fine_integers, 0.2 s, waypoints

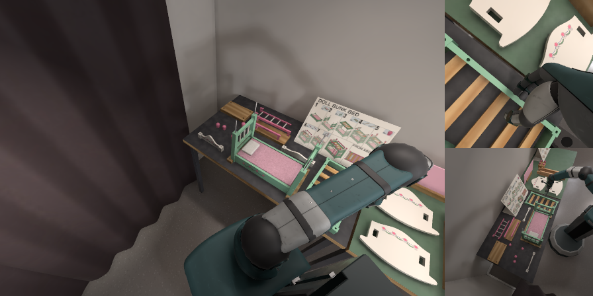R 66 -592 94, 57 21 -80, -75 -26 -60, 35, tips 15 22 124, 21 71 125, 4 72 125. Base. Camera 9 138 895, 57 -29 -77, -45 -89 0
6584,-59155,9369,-20934,14792,-4884,3456,1537,2204,12408,2105,7116,12528,395,7204,12513,0,0,0

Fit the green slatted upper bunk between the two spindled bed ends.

5990,-59883,6646,-21077,14695,-4858,3575,1545,2179,12413,2103,7209,12545,394,7252,12533,5,-1,-4
